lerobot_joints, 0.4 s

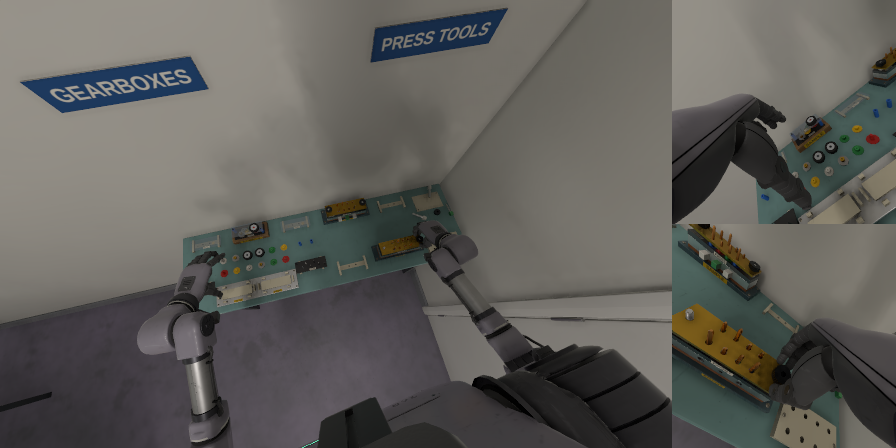R joints -23 25 101 15 -41 15, 351 -415 85, -1 0 -100, 100 -9 -1, 30, tips 15 24 124, 22 69 125, 5 70 125, -11 40 66, -27 37 59. L joints -14 14 123 22 -59 -7, 435 276 231, 21 -9 -97, -94 24 -23, 96, tips 15 12 123, 26 -105 124, 5 -106 125, -16 -106 122, -40 -102 103. Torso joints 646. Base. Camera 212 -19 933, 34 -12 -93, -35 -94 0
{"right_j1.pos": -22.9, "right_j2.pos": 25.4, "right_j3.pos": 100.6, "right_j4.pos": 14.8, "right_j5.pos": -41.1, "right_j6.pos": 14.6, "right_grip.pos": 31, "right_thumb_x.pos": 15.1, "right_thumb_y.pos": 24.2, "right_thumb_z.pos": 124.1, "right_index_x.pos": 22.5, "right_index_y.pos": 69.1, "right_index_z.pos": 124.7, "right_middle_x.pos": 5.0, "right_middle_y.pos": 69.5, "right_middle_z.pos": 125.0, "right_ring_x.pos": -11.3, "right_ring_y.pos": 40.5, "right_ring_z.pos": 65.6, "right_little_x.pos": -27.0, "right_little_y.pos": 37.5, "right_little_z.pos": 58.7, "left_j1.pos": -14.1, "left_j2.pos": 14.3, "left_j3.pos": 123.2, "left_j4.pos": 22.0, "left_j5.pos": -58.5, "left_j6.pos": -6.6, "left_grip.pos": 100, "left_thumb_x.pos": 15.0, "left_thumb_y.pos": 12.0, "left_thumb_z.pos": 123.1, "left_index_x.pos": 25.9, "left_index_y.pos": -105.4, "left_index_z.pos": 124.4, "left_middle_x.pos": 5.0, "left_middle_y.pos": -106.2, "left_middle_z.pos": 125.3, "left_ring_x.pos": -16.1, "left_ring_y.pos": -106.4, "left_ring_z.pos": 121.7, "left_little_x.pos": -39.7, "left_little_y.pos": -102.0, "left_little_z.pos": 103.2, "t1.pos": 645.5, "forward.pos": 0.0, "left.pos": 0.0, "turn_left.pos": 0.0}

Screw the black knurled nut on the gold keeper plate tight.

{"right_j1.pos": -16.5, "right_j2.pos": 39.3, "right_j3.pos": 94.4, "right_j4.pos": 68.4, "right_j5.pos": -51.4, "right_j6.pos": -53.6, "right_grip.pos": 31, "right_thumb_x.pos": 15.2, "right_thumb_y.pos": 25.1, "right_thumb_z.pos": 124.1, "right_index_x.pos": 22.4, "right_index_y.pos": 69.2, "right_index_z.pos": 124.7, "right_middle_x.pos": 5.0, "right_middle_y.pos": 69.2, "right_middle_z.pos": 125.1, "right_ring_x.pos": -11.5, "right_ring_y.pos": 40.5, "right_ring_z.pos": 65.8, "right_little_x.pos": -27.2, "right_little_y.pos": 37.5, "right_little_z.pos": 59.0, "left_j1.pos": -14.1, "left_j2.pos": 14.2, "left_j3.pos": 123.2, "left_j4.pos": 21.9, "left_j5.pos": -58.5, "left_j6.pos": -6.7, "left_grip.pos": 100, "left_thumb_x.pos": 15.0, "left_thumb_y.pos": 11.9, "left_thumb_z.pos": 123.1, "left_index_x.pos": 25.9, "left_index_y.pos": -105.4, "left_index_z.pos": 124.4, "left_middle_x.pos": 5.0, "left_middle_y.pos": -106.2, "left_middle_z.pos": 125.3, "left_ring_x.pos": -16.1, "left_ring_y.pos": -106.3, "left_ring_z.pos": 121.7, "left_little_x.pos": -39.7, "left_little_y.pos": -102.0, "left_little_z.pos": 103.2, "t1.pos": 645.4, "forward.pos": 0.0, "left.pos": 0.1, "turn_left.pos": 0.0}
